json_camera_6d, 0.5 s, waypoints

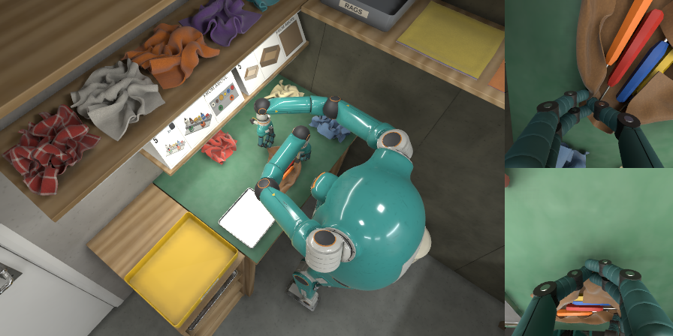R 67 -108 1674, 11 65 75, 62 -64 46, 0, tips 0 -4 143, 12 3 144, -12 8 146. L 226 -57 1653, 13 34 93, -95 -24 22, 0, tips 0 5 147, 12 -8 148, -12 -2 145. Base. Camera 1422, 1 -51 -86
{"right": {"position": [0.067, -0.108, 1.674], "rotation": [-0.775, -0.417, 0.475, 0.622, -0.635, 0.458], "gripper": 0.000, "thumb": [0.000, -0.004, 0.143], "index": [0.012, 0.003, 0.144], "middle": [-0.012, 0.008, 0.146]}, "left": {"position": [0.226, -0.057, 1.653], "rotation": [-0.298, 0.909, -0.292, -0.946, -0.241, 0.216], "gripper": 0.000, "thumb": [0.000, 0.005, 0.147], "index": [0.012, -0.008, 0.148], "middle": [-0.012, -0.002, 0.145]}, "base": [0.000, 0.000, 0.000]}

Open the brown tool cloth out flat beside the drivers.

{"right": {"position": [0.067, -0.108, 1.674], "rotation": [-0.775, -0.417, 0.475, 0.622, -0.635, 0.458], "gripper": 0.000, "thumb": [0.000, 0.006, 0.138], "index": [0.012, -0.003, 0.142], "middle": [-0.012, -0.003, 0.141]}, "left": {"position": [0.235, -0.054, 1.649], "rotation": [-0.346, 0.894, -0.284, -0.928, -0.283, 0.241], "gripper": 0.000, "thumb": [0.000, -0.004, 0.143], "index": [0.012, 0.002, 0.145], "middle": [-0.012, 0.000, 0.144]}, "base": [0.000, 0.000, 0.000]}
